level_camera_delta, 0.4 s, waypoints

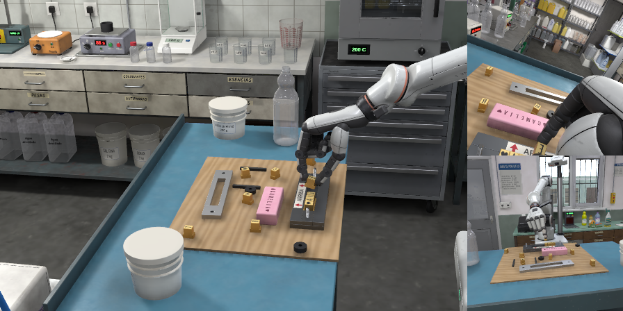R 164 703 1369, -26 95 -18, -91 -18 37, 4, tips 21 49 176, 22 84 178, 9 64 90, -15 60 80, -31 59 72. Base. Camera 795, -2 43 90, 100 4 0

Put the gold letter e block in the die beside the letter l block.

R503510517500481505496t501510497i501490497m500500500r500500500l501499501 B500500500
